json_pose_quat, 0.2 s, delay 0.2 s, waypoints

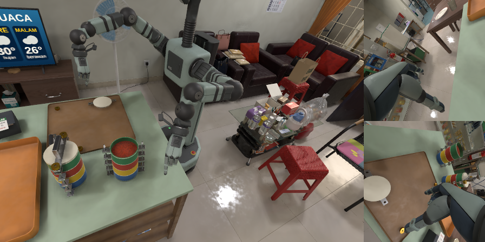R 615 -157 237, 16 -36 -92, 7 93 -36, 59, tips 12 -10 103, 13 86 105, 6 37 63, -8 34 55. L 541 519 227, 5 3 -100, -76 -65 -5, 61, tips 13 11 103, 13 -89 104, 5 -37 63, -9 -34 56. Base. Camera 827 809 810, -54 -51 -67, -77 62 15
{"right": {"position": [0.615, -0.157, 0.237], "rotation": [0.084, 0.019, 0.979, -0.183], "gripper": 0.059, "thumb": [0.012, -0.010, 0.103], "index": [0.013, 0.086, 0.105], "middle": [0.006, 0.037, 0.063], "ring": [-0.008, 0.034, 0.055]}, "left": {"position": [0.541, 0.519, 0.227], "rotation": [0.022, -0.907, 0.420, -0.016], "gripper": 0.061, "thumb": [0.013, 0.011, 0.103], "index": [0.013, -0.089, 0.104], "middle": [0.005, -0.037, 0.063], "ring": [-0.009, -0.034, 0.056]}, "base": [0.000, 0.000, 0.000]}

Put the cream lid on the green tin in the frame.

{"right": {"position": [0.613, -0.163, 0.220], "rotation": [0.084, 0.018, 0.979, -0.185], "gripper": 0.049, "thumb": [0.012, -0.001, 0.104], "index": [0.013, 0.081, 0.105]}, "left": {"position": [0.539, 0.501, 0.232], "rotation": [0.030, -0.877, 0.479, -0.009], "gripper": 0.055, "thumb": [0.013, 0.006, 0.104], "index": [0.013, -0.084, 0.105], "middle": [0.005, -0.037, 0.064]}}
